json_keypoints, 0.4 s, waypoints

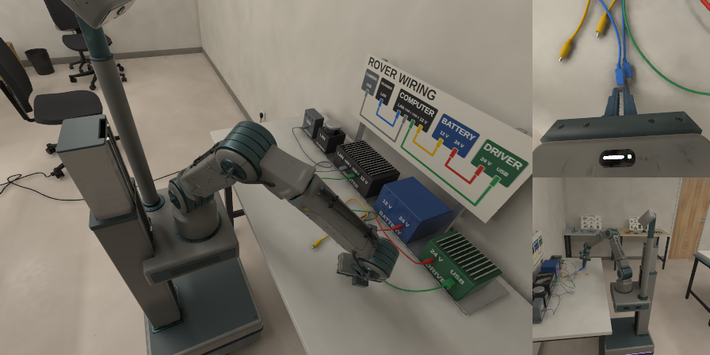R 424 -375 830, 20 29 -94, 82 -57 0, 7. Base. Camera 21 -631 1540, 31 67 -67, 92 -38 4
{"arm": {"points": [400.0, -409.4, 942.4, 413.2, -367.1, 830.1, 435.2, -382.2, 830.1]}, "base": [0.0, 0.0, 0.000]}

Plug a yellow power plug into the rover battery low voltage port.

{"arm": {"points": [385.9, -362.5, 1003.5, 395.0, -336.1, 886.3, 410.1, -349.3, 886.2]}}
